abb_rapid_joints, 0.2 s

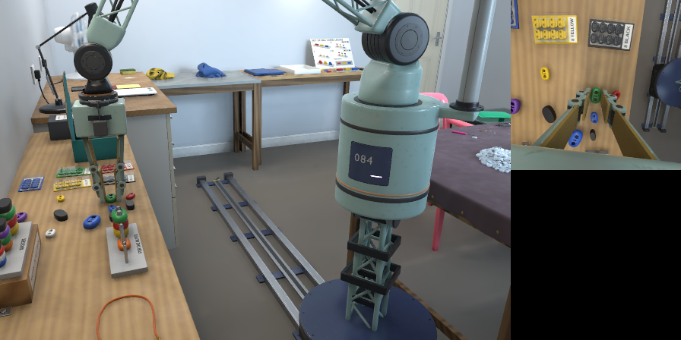R joints 39 53 98 0 29 91, 665 -505 26, 0 0 -100, -77 64 0, 26. Torso joints 222. Base. Camera 1313 403 485, -77 -53 -35, -57 82 0
MoveAbsJ [38.5,53.0,98.4,0.1,28.5,91.3], vmax, fine, tool0;
g_MoveTo 26.4;
Set_torso [222.5];
Set_base [0.0,0.0,0.0];

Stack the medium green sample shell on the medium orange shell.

MoveAbsJ [38.5,52.7,98.5,0.1,28.7,91.3], vmax, fine, tool0;
g_MoveTo 17.6;
Set_base [0.0,-0.1,0.0];
